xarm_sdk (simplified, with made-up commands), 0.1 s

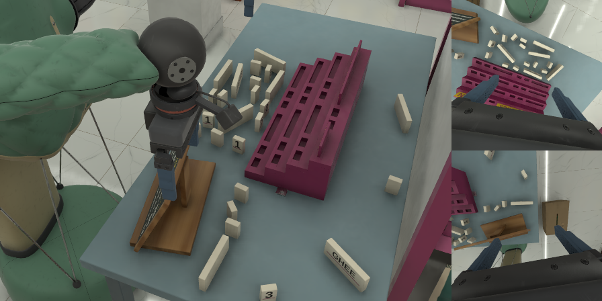R 619 -407 306, 0 0 -100, 0 -100 0, 110. L 625 145 308, 0 0 -100, 0 100 0, 110. Base. Camera 813 -919 877, -16 69 -70, 97 24 0
right.set_servo_cartesian([618.7, -407.1, 306.5, -179.9, 0.1, 0.0])
right.set_gripper_position(850)
left.set_servo_cartesian([625.1, 145.1, 307.7, 179.9, -0.2, -179.9])
left.set_gripper_position(850)
base.move(0.0, 0.0, 0.0)

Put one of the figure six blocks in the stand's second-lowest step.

right.set_servo_cartesian([617.3, -407.8, 307.0, -179.9, 0.0, 0.0])
left.set_servo_cartesian([623.1, 121.6, 299.0, 179.8, -2.3, -181.4])
left.set_gripper_position(541)
base.move(-0.2, -0.1, 0.0)
